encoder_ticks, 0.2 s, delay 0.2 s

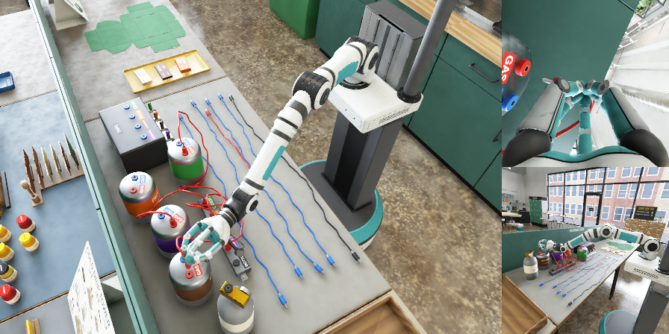R joints -24 73 53 1 -36 27, 930 391 270, 92 40 0, 19 -43 88, 7, tips 0 -11 146, 4 -2 143, 8 7 145, -8 9 145, -12 -2 144. Torso joints 748. Base. Camera 1008 910 1285, -30 -56 -78, -88 47 0
1772,2882,2646,2060,1639,2359,7,0,-11,146,4,-2,143,8,7,145,-8,9,145,-12,-2,144,748,0,0,2048

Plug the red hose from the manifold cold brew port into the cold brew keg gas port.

1774,2884,2643,2057,1641,2359,0,0,-2,140,-3,1,139,-1,-1,138,0,0,138,-3,-1,139,747,0,0,2048
